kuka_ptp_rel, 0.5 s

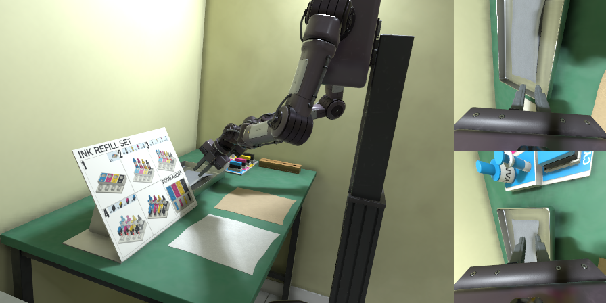R joints -3 23 -37 92 14 -45 -58, 491 -147 96, 62 0 -79, -79 0 -62, 18. L joints 6 18 -54 86 25 -50 125, 489 63 95, 62 0 -79, -79 0 -62, 18. Torso joints 945. Base. Camera -45 1200 499, 34 -91 -25, -92 -37 9

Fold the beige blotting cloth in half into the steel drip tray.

R: PTP_REL {A1 -1.93, A2 0.13, A3 0.32, A4 2.91, A5 -1.39, A6 -4.40, A7 0.51}
R: GRIP(50.5)
L: PTP_REL {A1 -2.77, A2 1.11, A3 2.21, A4 3.58, A5 -2.42, A6 -4.01, A7 -0.44}
L: GRIP(50.4)
